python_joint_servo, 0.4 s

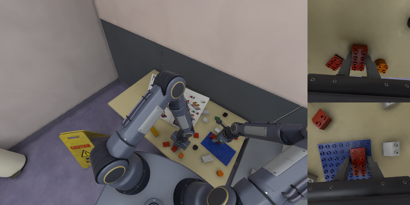R joints 27 54 7 101 -40 21 -49, 458 -276 27, 8 17 -98, 89 -46 0, 41. L joints -31 73 3 104 -36 31 47, 308 -34 21, -17 7 -98, -39 -92 0, 31. Torso joints 583. Base. Camera 42 24 828, 55 21 -81, 35 -94 0
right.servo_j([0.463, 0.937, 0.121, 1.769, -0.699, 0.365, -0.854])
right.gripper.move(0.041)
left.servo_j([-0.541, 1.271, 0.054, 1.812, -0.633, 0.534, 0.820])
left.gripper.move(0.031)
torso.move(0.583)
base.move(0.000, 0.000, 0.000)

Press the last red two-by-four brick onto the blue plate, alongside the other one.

right.servo_j([0.422, 0.826, 0.115, 1.807, -0.646, 0.428, -0.774])
right.gripper.move(0.046)
left.servo_j([-0.542, 1.268, 0.056, 1.811, -0.631, 0.538, 0.820])
left.gripper.move(0.021)
